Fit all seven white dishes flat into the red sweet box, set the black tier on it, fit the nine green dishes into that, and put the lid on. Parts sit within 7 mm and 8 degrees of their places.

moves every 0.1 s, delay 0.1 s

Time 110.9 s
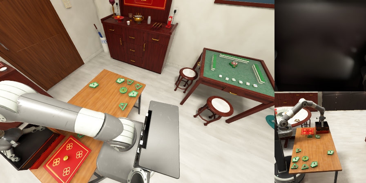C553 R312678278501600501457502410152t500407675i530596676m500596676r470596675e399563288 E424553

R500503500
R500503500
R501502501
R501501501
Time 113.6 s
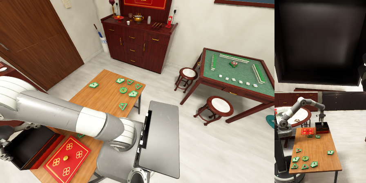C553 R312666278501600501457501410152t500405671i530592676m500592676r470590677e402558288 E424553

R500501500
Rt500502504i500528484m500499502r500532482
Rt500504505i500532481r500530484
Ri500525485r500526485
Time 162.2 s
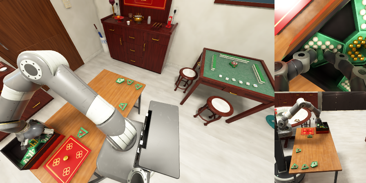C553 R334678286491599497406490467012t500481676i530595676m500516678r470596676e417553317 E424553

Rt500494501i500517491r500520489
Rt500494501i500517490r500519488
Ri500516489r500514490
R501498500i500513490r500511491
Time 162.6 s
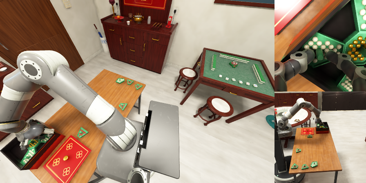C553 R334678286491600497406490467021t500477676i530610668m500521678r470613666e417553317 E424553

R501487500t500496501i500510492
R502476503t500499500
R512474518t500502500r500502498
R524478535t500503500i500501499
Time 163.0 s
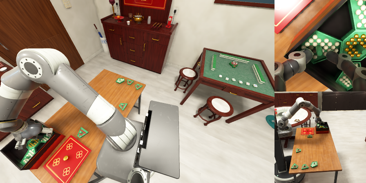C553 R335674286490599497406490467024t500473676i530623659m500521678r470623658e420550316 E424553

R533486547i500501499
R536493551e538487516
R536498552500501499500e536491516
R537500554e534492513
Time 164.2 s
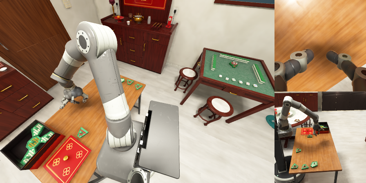C553 R378666349490599497405490469022t500476676i530625657m500521678r470624657e464539331 E424553

R537500553501501499500e524507513
R537500553
R536500552500501500500
R536501552500501500500
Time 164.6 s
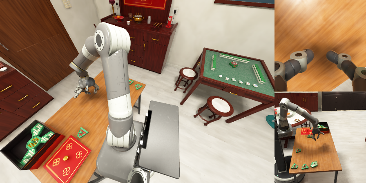C553 R397665375491600497405490470022t500476676i530625657m500521678r470624657e474542336 E424553

R537501553
R537500553501501499500
R536499553e516516517
R536500552e516519518
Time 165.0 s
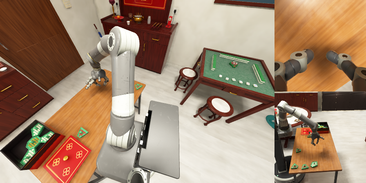C553 R413666399490599497405490471022t500476676i530625657m500521678r470624657e482547343 E424553

R537502553500501500500e513520518
R537503553e510521519
R536506551501501499500e509524521
R534512548501501499500
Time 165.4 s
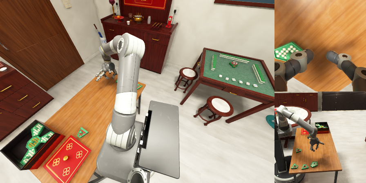C553 R429666422490599496405490472022t500476676i530625657m500521678r470624657e488556351 E424553

R527519539501501500500
R520524530
R512525518
R504522508
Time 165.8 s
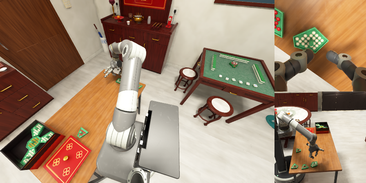C553 R441673438490599496404490473022t500476676i530625657m500521678r470624657e491569360 E424553

R500512502
R500503500
hold
hold
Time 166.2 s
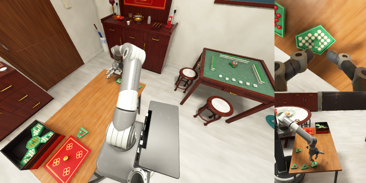C553 R443680442491600497404490473022t500476676i530625657m500521678r470624657e491573363 E424553

R500510500500499500500
R502519500500497500500
R502525500
R501525500
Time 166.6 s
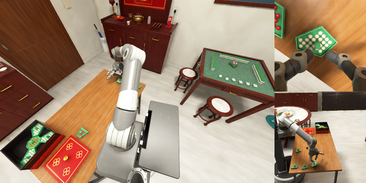C553 R444684442491600497405490471022t500476676i530625657m500521678r470624657e491575364 E424553

R500520499
R500514500
R500507500
hold
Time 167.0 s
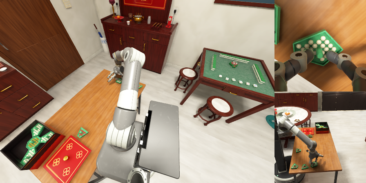C553 R444693442491600497405490470022t500476676i530625657m500521678r470624657e491579366 E424553

R500500499500499500500
hold
R500500500
Rt500505500m500495500
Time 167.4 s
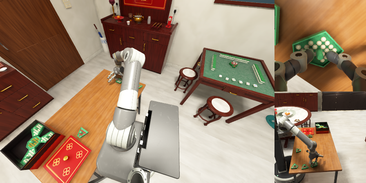C553 R444694442491600497405490469022t500476676i530625657m500521678r470624657e491579366 E424553

Rt500506500m500494500
Rt500506500
Rt500506500m500494500
Rt500506500m500494500
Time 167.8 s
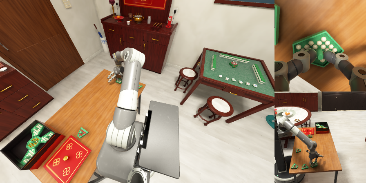C553 R444694442491600497405490469011t500482676i530625657m500516679r470624657e491579366 E424553

Rt500503499m500496499
Rt500506497i500497503m500490495r500496503
Rt500511495i500493506m500483492r500493506
R500498500t500512494i500493506m500481491r500492506e503501499
R500486500t500513495i500492506m500481492r500492506e503495497
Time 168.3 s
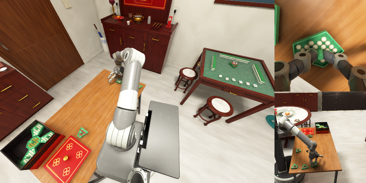C553 R444694442491600497405490469007t500483676i530620661m500514678r470620661e491579366 E424553

R500473499i500492506r500492506e501486493
R497459496i500492506r500492505e499477488
R493450492i500492505r500492505e498473485
R487446485i500492505r500492505e496469481
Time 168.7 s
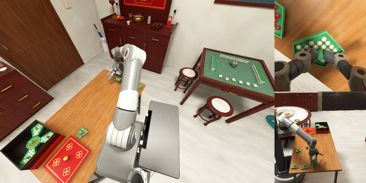C553 R443680441491600497405490469007t500484676i530611668m500514678r470610668e491574363 E424553

R480448477i500493504r500492504e494467478
R471457468i500492504r500492504e491468477
R464468460r500493504e489470477
R461482455i500494503e488475479
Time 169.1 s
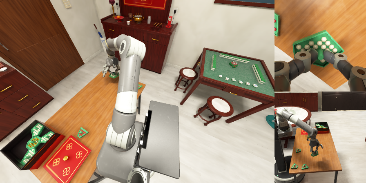C553 R433660430491600498405490469007t500484676i530602673m500514678r470600673e489559354 E424553

R459491454i500494503r500496503e487479482
R458497453e486483484
R457498452e485485485
R458499452e484487487
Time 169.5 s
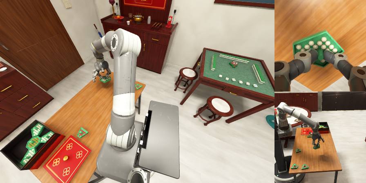C553 R415656409491600497405491469007t500484676i530595676m500514678r470596676e483549345 E424553

R458499453e483489488
R458500453e482491489
R458500452
R458499453
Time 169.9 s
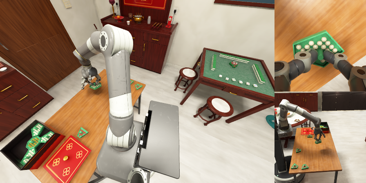C553 R396656388491600497405491469007t500484676i530595676m500514678r470596676e476544339 E424553

R458499453
R458499453
R458500452e478499494
R459500452500499500500e477501496
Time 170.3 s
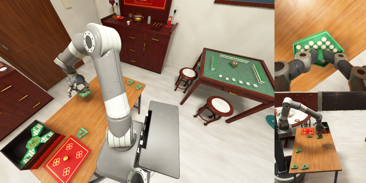C553 R377656367491600497405491470007t500484676i530595676m500514678r470596676e465541334 E424553

R459500453
R458499453
R458499453
R458499453
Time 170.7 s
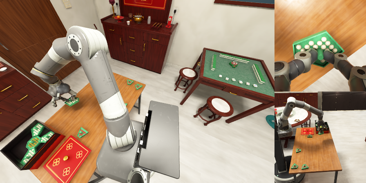C553 R359656346492600497405491469007t500484676i530595676m500514678r470596676e453542332 E424553

R458500453
R458500453e468511494
R458499453
R458499452
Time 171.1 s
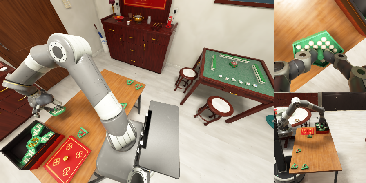C553 R340656325492600497405491469007t500484676i530595676m500514678r470596676e438546329 E424553

R458499452
R458500453500499501500
R458499453
R459499453e464520481
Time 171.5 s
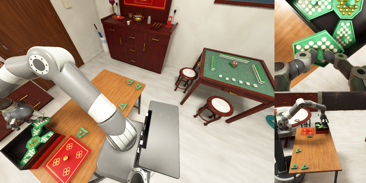C553 R322656304492600497406492468007t500484676i530595676m500514678r470596676e421552322 E424553

R459500452
R459502454
R461503456
R466505461
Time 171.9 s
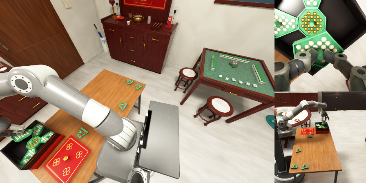C553 R303657284492600497406492468007t500484676i530595676m500514678r470596676e404563311 E424553

R472508469
R480511479
R487513486
R494508494
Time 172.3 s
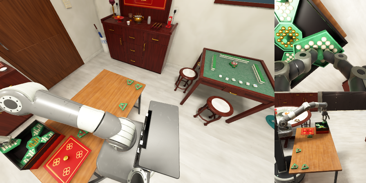C553 R293660272492600497406492468007t500484676i530595676m500514678r470596676e393574299 E424553

hold
R500499501
R500499501499500501500
R500500500
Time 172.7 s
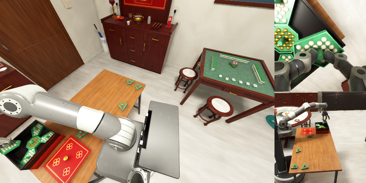C553 R291662270491600497406491468007t500484676i530595676m500514678r470596676e391576297 E424553

hold
hold
R500504500500499500500
R501508501
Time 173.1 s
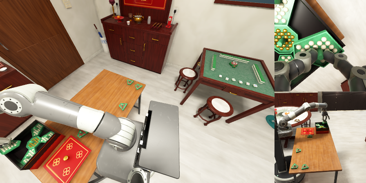C553 R291663270491599496406490468007t500484676i530595676m500514678r470596676e392576298 E424553

R501511501
R500511500
R499512499
R498512499e496509502
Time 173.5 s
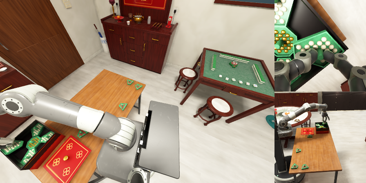C553 R292667270491600496406490467007t500484676i530595676m500514678r470596676e391577299 E424553

R498511500
R499511501501500501500
R500510500
R500510499
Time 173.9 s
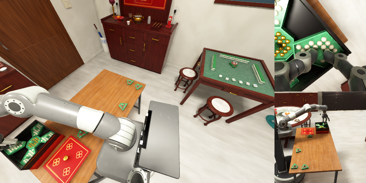C553 R291673270490599497406490467007t500484676i530595676m500514678r470596676e390580299 E424553

R500509500
R500508500
R500506500
R500505500
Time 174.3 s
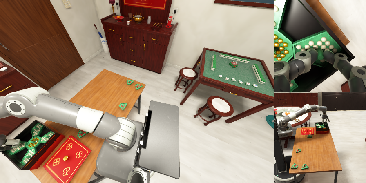C553 R291676270490599497406490467007t500484676i530595676m500514678r470596676e389582299 E424553

R500504500
hold
R501501500
hold
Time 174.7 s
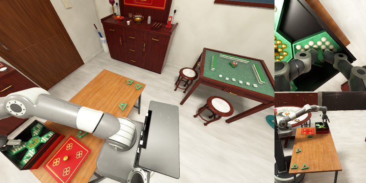C553 R291678270490599497406490467007t500484676i530595676m500514678r470596676e389582299 E424553

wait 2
Rt500506498m500490496
Rt500501500m500499500
Rt500498500m500501500
Rt500497500m500502500
Rt500496500m500503500
Rt500494500i500508496m500505500r500508496
Rt500493500i500517491r500517490
Ri500523486r500517490
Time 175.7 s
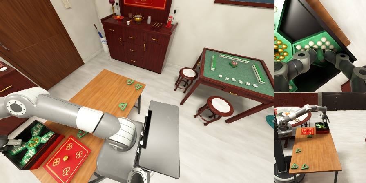C553 R291678270490599497406490467013t500481676i530595676m500518679r470596676e389582299 E424553

Rt500495500i500519487r500516489
Rt500496500r500514490
R501494501i500508494r500511492
R503482502t500497501
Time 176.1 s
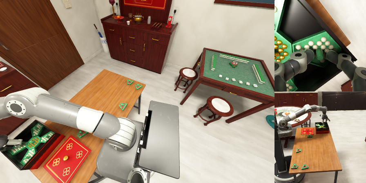C553 R291678270490599497406490467022t500476675i530619662m500521679r470618663e389582299 E424553

R512474509t500501500i500503497r500502498
R527474520t500502500r500501498
R540481530t500503500i500502498r500503497e532464532
R547488534i500505496
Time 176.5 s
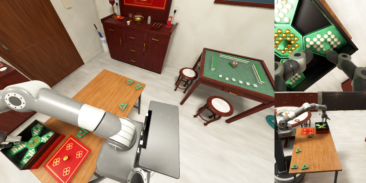C553 R297669275490599498406490467023t500475676i530622660m500521679r470622660e395573304 E424553

R550494536r500503497
R551497537i500503497r500505496
R552499537
R551500537
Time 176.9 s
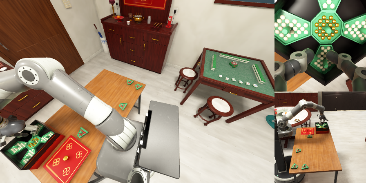C553 R315665288489599497406489467021t500477676i530625657m500521679r470621660e413557317 E424553

R551500537r500503497e541479519
R551500538
R552500538
R551500537
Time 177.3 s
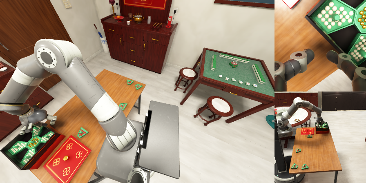C553 R341666306489599497406489467021t500477676i530625656m500521679r470623658e432547324 E424553

R550500537
R551501537
R551501537500500498500
R551500537e538491500
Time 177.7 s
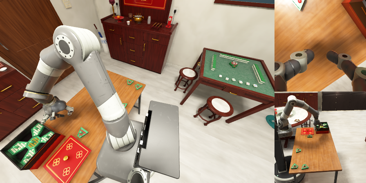C553 R363666323489599497406489467021t500477676i530625656m500521679r470623659e451539325 E424553

R550500537
R551500538
R551500538
R550500537
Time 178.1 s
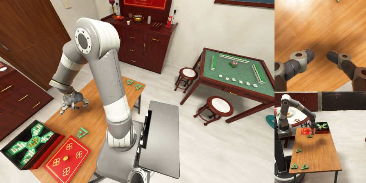C553 R383666337490599497406490467021t500477676i530625656m500521679r470623659e468535324 E424553

R551500537
R551500536e530500498
R550500537e523499495
R551500538e509496488
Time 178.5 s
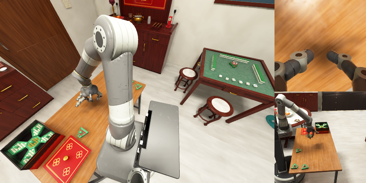C553 R408666356490599497406490467021t500477676i530625656m500521679r470623659e482533321 E424553

R550500537e499494486
R550500536e495496490
R551500537e495498496
R550499538e496500502
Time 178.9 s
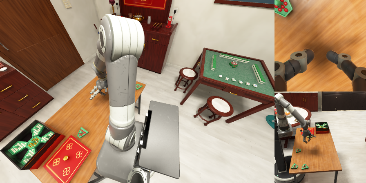C553 R431666372490599497406490467021t500477676i530625656m500521679r470623659e484531317 E424553

R550499537e498503507
R551500537e505506512
R551501536e509508515
R551500537e511510517
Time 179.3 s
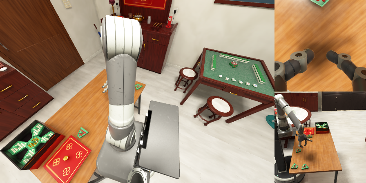C553 R453666389490599497406490467021t500477676i530625656m500521679r470623659e485533320 E424553

R550500537e509512519
R551502537e512514521
R550505536e514516524
R548510535e512518526
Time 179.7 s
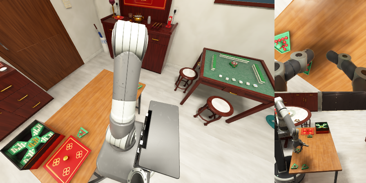C553 R476666405490599497406490467021t500477676i530625656m500521679r470623659e490538328 E424553

R541516530e511520526
R532522524e513521523
R522524516
R511523508
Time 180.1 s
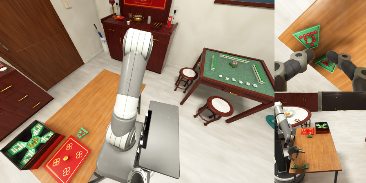C553 R494673418490599496406490467021t500477676i530625656m500521679r470623659e496547340 E424553

R503517503
hold
hold
hold
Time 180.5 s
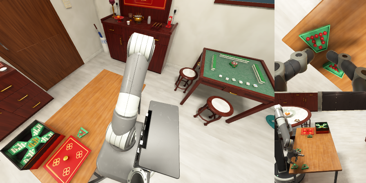C553 R498680421491600497406490467021t500477676i530625656m500521679r470623659e499552344 E424553

hold
R500510500
R500520499
R499525499
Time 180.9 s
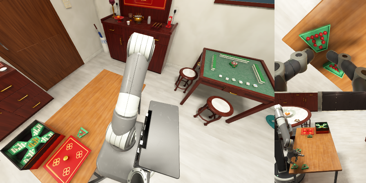C553 R498681421491600497406490467021t500477676i530625656m500521679r470623659e499552345 E424553

R499524500
R500520499
R500514499
R500507500
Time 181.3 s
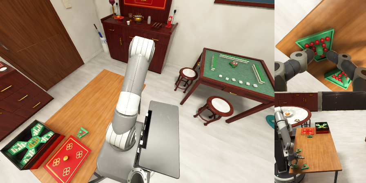C553 R497692420491600497406490467021t500477676i530625656m500521679r470623659e500557349 E424553

R500502500
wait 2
Rt500505500m500494499r500502498
hold
Rm500494499
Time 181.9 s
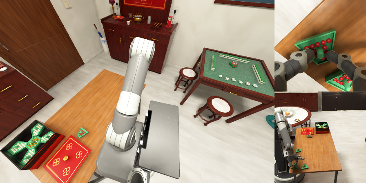C553 R497694420491600497406490467020t500478676i530625656m500521679r470622659e500558349 E424553

Rt500505500m500495500
Rt500505500m500495500
Rt500501500i500499501m500499500
Rt500504498i500497503m500493497r500501499
Rt500508496i500493506m500486493r500498502
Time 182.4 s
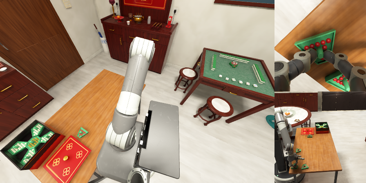C553 R497693420491600497406490467010t500482676i530625657m500515679r470622660e500558349 E424553

Rt500511495i500493506m500482492r500494505
Ri500492506r500492506
Rt500511496i500492506m500483493r500491507
Ri500492506r500493505
